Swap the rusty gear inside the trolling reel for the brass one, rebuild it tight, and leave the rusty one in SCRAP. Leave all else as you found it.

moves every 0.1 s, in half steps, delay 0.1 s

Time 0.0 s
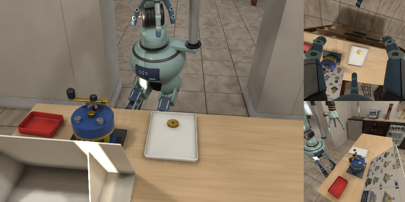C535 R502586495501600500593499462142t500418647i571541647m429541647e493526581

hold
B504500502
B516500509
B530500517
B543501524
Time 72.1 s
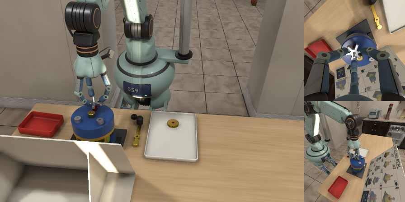C535 R455621430500600500530500405036t500474646i522513647m478513646e471540513

R500500500500616500500
R500500500498616500500
R500500500498616500500
R500500500498614500500
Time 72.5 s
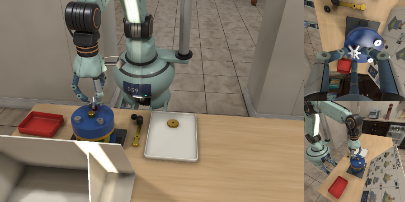C535 R455621430500600500455500411036t500474646i522513647m478513646e471540513

R500500500498614500500
R500500500498614500500
R500500500498614500500
R500500500498614500500
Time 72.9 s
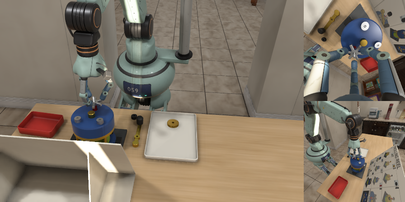C535 R455621430500600500401500487036t500474646i522513647m478513646e472540513

R500500500498616500500
R500500500498612498500
R500502500500590498500
R500504500500564500500
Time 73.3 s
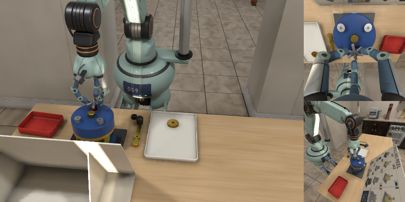C535 R455621430500600500424500566036t500474646i522513647m478513646e471540514

R500512500500534500500
R500518500
R500514500
hold
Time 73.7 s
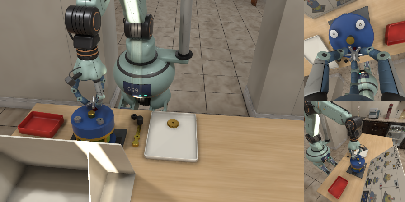C535 R455624430500600500441500580036t500474646i522513647m478513646e471540513

hold
hold
R500500500500482500500t500505500i496497500m504498500
R500500500500462500500
R500500500500440500500t500505500i495497500m504498500
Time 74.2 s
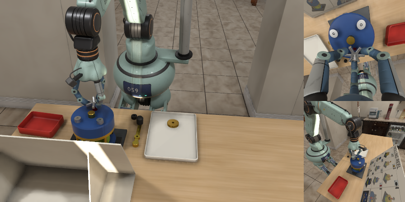C535 R455624430500600500436500577035t500475647i522513647m478512647e471540513

R500500500500422500500t500505500i495497500m504498500
R500500500500404502500t500505500i495496500m501500500
R500500500502390502500t500506499i498498499
R500500500502386500500t500504498i495496497m505497498
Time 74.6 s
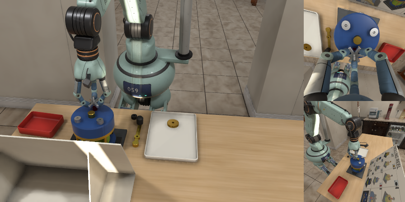C535 R455624430500600500405500530028t500479647i519511648m481511647e471540513

R500500500502386500500t500507496i490493494m511494495
R498500500502386500500t500510495i486490492m515491492
R500500500502386500500m514492493
R500498500500386500500i487492494m513493494
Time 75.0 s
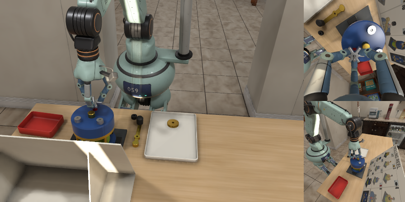C535 R455624430500600500415500447024t500480646i517511647m482510646e471540513

R500498500500386500500
R500498500502386500500
R500498500502386500500
R500498500502386500500
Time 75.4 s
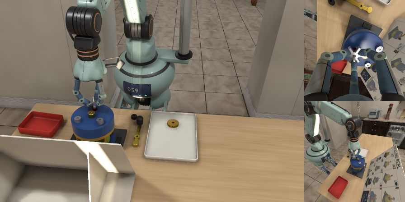C535 R455624430500600500485500401024t500480646i516510646m482510646e471540513

R500498500502386500500
R500500500500386500500
R500500500500388500500
R500498500502386500500
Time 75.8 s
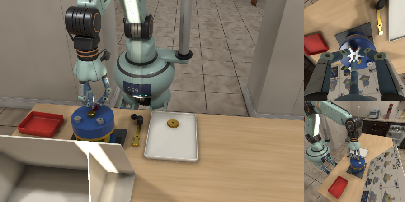C535 R455624430500600500565500424023t500480646i517510646m482509646e471540513

R500498498502386502500
R500500500500388500500
R500500500500386500500
R500498500502384500500
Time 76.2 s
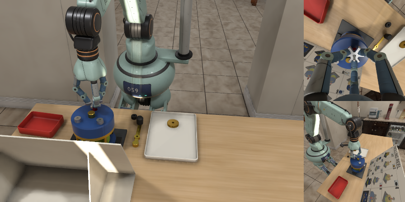C535 R455624430500600500600500500023t500480646i517510647m483510646e471540513

R502498500502384500500
R500500500500386500500
R500500500500394500500
R500500500500434500500
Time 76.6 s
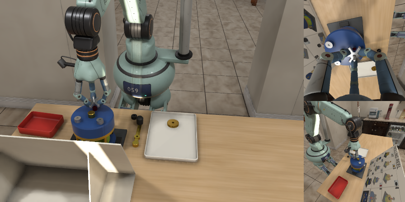C535 R455624430500600500565500576023t500480646i517510647m483510646e471540513

hold
hold
hold
R502490500t500505498i494496497m506497497
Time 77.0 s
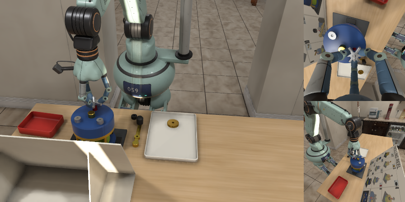C535 R455624430500600500540500592023t500480646i517510647m483510646e471540513

R502482500500504500500t500499500i499500500m500499500
R500480500500522500500t500498500i502501500m498501500
R500484500500548500500t500496500i503502500m496502500
R500496500500578500500t500495500i504503500
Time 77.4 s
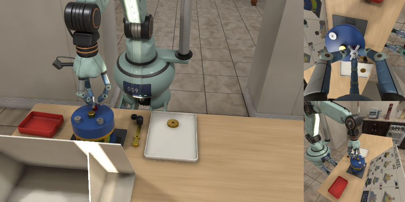C535 R455621430500600500551500586025t500479647i518510647m482510646e471540513

R500500500498602502500t500496500i504503500m497502500
R500500500498614502500m498501500
R500500500500614500500i502501500
R500502500500616498500m499501500
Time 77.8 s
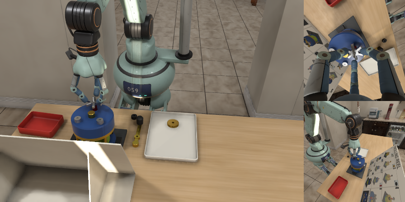C535 R455620430499600500597501526035t500474647i522513647m478512646e472540514

R500502500498614500500
R500500500498614500500
R500500500498614500500
R500500500500616500500
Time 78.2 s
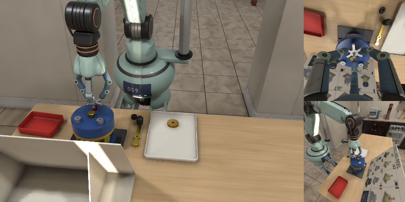C535 R455621430500600500588500452036t500474647i523513647m478513646e471540514

R500500500500616500500
R500500500498616500500
R500500500498618500500
R500500500498614500500
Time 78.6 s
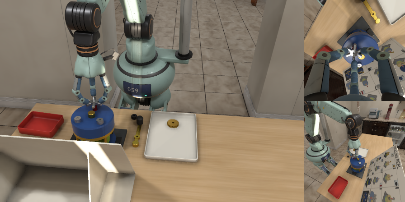C535 R455621430499600500508500400036t500474647i523513647m478513646e472540514

R500500500498614500500
R500500500498616498500
R500500500498616498500
R500500500500616500500
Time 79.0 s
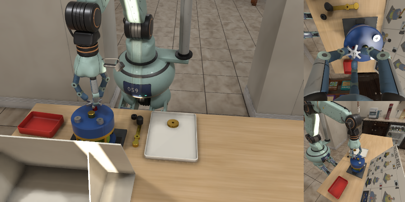C535 R455621430500600500429500430036t500474647i523513647m478513646e472540514

R500500500500616500500
R500500500498616500500
R500500500498616500500
R500500500498614500500
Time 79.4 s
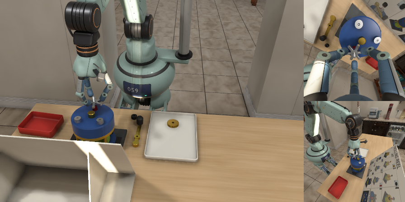C535 R455621430500600500400500510036t500474647i523513647m478513646e471540513

R500500500498610500500
R500500500500590500500
R500502500500564500500
R500512500500534500500
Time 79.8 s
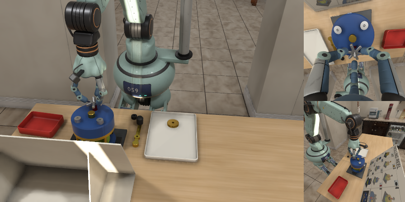C535 R455621430500600500433500574036t500474647i523513647m478513646e471540513

R500520500500512500500
R500514500
hold
R500500500
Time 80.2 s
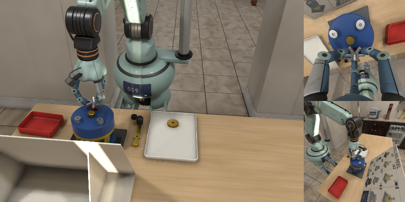C535 R455624430500600500441500581036t500474647i523513647m478513646e471540513

hold
R500500500500496500500t500505500i495497500m504498500
R500500500500482500500
R500500500500464500500t500505500i495497500m504498500
R500500500500440500500t500505500i494496499m504498500
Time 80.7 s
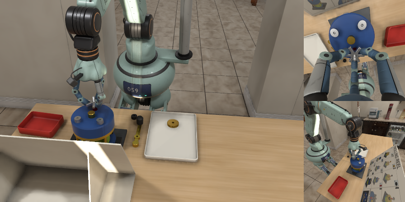C535 R455624430500600500433500574030t500478647i520512647m480512647e471540513

R500500500500420500500t500506500i494496499m502499500
R500500500502402500500t500502499i497498498
R500502500502392500500t500505497i493495496m506496497
R500502500502386500500t500508496i489492494m511493495
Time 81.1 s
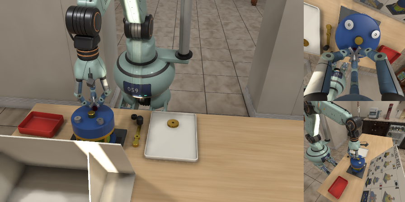C535 R455623430500600500402500520027t500479647i518512647m480511647e471540513

R500500500500386500500t500511495i487491493m514493493
R500500500500386500500
R500498500502386500500
R500498500502386500500
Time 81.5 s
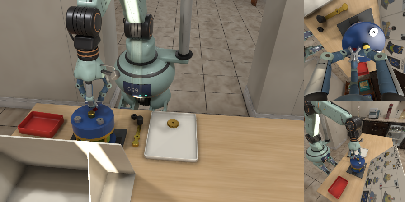C535 R455624430500600500421500439024t500481646i516511646m482510646e471540513

R500498500502384500500
R500498500500386500500
R500498500500386500500
R500498500502386500500
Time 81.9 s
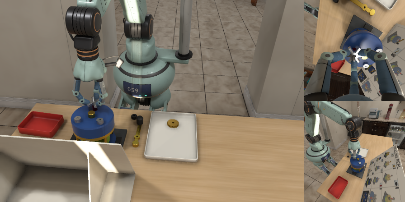C535 R455624430500600500485500401024t500480646i516510646m482510646e471540513

R500498498502386500500
R500498498500384500500
R500498500500386500500
R500498500502388502500
